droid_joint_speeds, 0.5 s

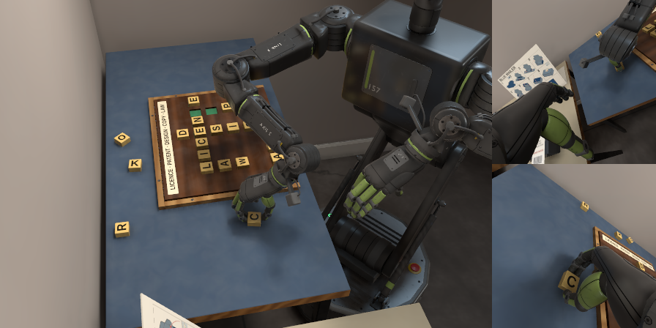R joints 81 23 -98 101 52 -105 131, 483 -115 23, 0 0 -100, 62 -79 0, 33, tips 15 23 124, 24 72 125, 6 72 125, -10 40 66, -21 39 59. L joints 99 58 -79 131 79 -74 46, 403 143 220, 1 0 -100, -87 50 -1, 96, tips 15 12 123, 21 -106 124, 4 -106 125, -13 -107 122, -28 -104 102. Torso joints 364. Base. Camera 1100 395 1016, -53 -46 -71, -66 75 0

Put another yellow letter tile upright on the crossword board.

[-0.01, 0.00, 0.00, 0.00, -0.01, 0.00, 0.00, 0.85, 0.002, 0.028, -0.006, -0.002, -0.010, -0.002, -0.002, -0.012, -0.004, 0.000, 0.000, -0.005, 0.001, 0.000, -0.006, 0.00, 0.00, 0.00, 0.00, 0.00, 0.00, 0.00, 0.00, 0.000, 0.000, 0.000, 0.000, 0.000, 0.000, 0.000, 0.000, 0.000, 0.000, 0.000, 0.000, 0.000, 0.000, 0.000, 0.000, 0.000, 0.000, 0.000]
